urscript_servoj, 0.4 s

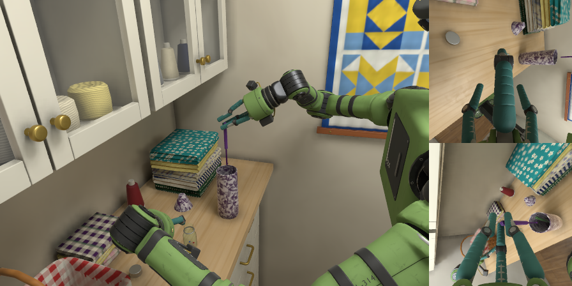R joints 70 46 -52 130 -142 90 89, 553 -149 332, 86 11 -51, -14 -89 -43, 17. L joints 50 33 -28 74 -96 82 -143, 603 159 158, 23 -70 -68, 21 -65 73, 80. Torso joints 828. Camera 264 637 645, 35 -84 -41, -93 -36 -6
servoj([1.2137, 0.8031, -0.9108, 2.2756, -2.4781, 1.5746, 1.5488]) # right
rq_move(212) # right
servoj([0.8729, 0.5716, -0.4913, 1.2923, -1.6763, 1.4358, -2.4950]) # left
rq_move(54) # left
set_torso([0.828])

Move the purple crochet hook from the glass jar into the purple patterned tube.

servoj([1.0956, 0.8146, -0.9649, 2.2619, -2.5743, 1.4957, 1.5674]) # right
rq_move(239) # right
